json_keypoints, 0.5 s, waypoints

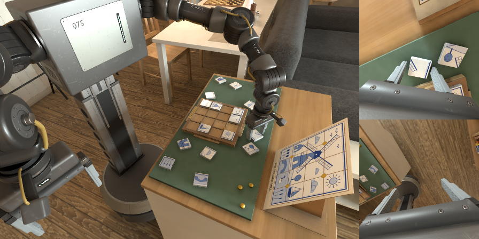R 498 -359 353, 0 0 -100, 0 -100 0, 110. L 608 313 31, 1 0 -100, -37 -93 0, 62. Base. Camera 788 -327 724, -51 51 -70, 75 66 -7
{"right": {"points": [498.0, -359.1, 473.1, 498.2, -294.0, 353.1, 498.1, -424.0, 353.0]}, "left": {"points": [607.7, 312.8, 150.8, 593.3, 274.3, 30.7, 623.6, 351.0, 30.8]}, "base": [0.0, 0.0, 0.000]}

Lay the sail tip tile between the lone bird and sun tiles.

{"right": {"points": [498.1, -359.1, 473.0, 498.3, -294.0, 353.1, 498.2, -424.0, 352.9]}, "left": {"points": [607.2, 313.0, 150.3, 597.4, 286.1, 30.3, 618.5, 339.6, 30.4]}}
